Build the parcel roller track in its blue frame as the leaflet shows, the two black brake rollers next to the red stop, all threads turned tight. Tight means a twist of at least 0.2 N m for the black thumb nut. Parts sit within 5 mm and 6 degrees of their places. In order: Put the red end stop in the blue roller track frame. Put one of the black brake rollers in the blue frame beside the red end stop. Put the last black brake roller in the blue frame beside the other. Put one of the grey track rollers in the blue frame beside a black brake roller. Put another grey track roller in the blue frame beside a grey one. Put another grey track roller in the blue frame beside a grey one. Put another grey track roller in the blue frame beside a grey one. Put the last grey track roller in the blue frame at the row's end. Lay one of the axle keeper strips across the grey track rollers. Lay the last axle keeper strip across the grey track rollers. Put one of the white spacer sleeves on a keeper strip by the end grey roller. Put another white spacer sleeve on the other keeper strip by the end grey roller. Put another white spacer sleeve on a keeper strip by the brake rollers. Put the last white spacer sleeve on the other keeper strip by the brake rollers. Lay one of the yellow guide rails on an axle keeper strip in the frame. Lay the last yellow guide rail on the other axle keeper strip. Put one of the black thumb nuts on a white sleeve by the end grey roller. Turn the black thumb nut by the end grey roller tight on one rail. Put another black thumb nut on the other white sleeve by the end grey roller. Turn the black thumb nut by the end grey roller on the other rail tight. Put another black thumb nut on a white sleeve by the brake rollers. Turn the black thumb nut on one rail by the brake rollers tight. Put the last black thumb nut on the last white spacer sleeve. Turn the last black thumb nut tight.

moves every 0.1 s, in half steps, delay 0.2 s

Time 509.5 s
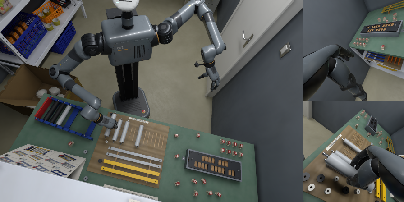C565 R451761323493600502596507472026t517525623i525568624m506568625r487542557e374714396 L614714383500600500433500574096t517513622i529394623m506393625r482393621e589650489

R397502525503502503500
R396502523503502503500
R396500523500502502500
R397500525500504502500
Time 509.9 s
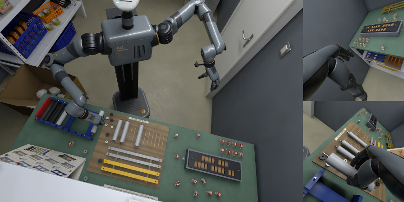C565 R429761329492600502595508471026t517525623i525568624m506568625r487542557e367707410 L614714383500600500433500574096t517513622i529394623m506393625r482393621e589650489

R399500524
R399500524
R399500524502502501500
R399504524
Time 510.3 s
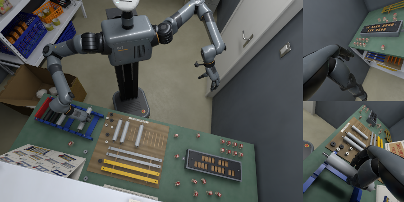C565 R407761334491600502595509469026t517525623i525568624m506568625r487542557e365702423 L614714383500600500433500574096t517513622i529394623m506393625r482393621e589650489

R405514523501502504500
R414528521
R436546515
R457558510
